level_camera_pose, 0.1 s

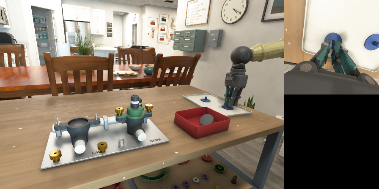R 460 271 755, 0 100 -1, -37 1 93, 11. Camera 1105, 1 31 95, 100 -4 0
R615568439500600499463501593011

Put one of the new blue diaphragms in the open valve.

R615566439500600500463500593008
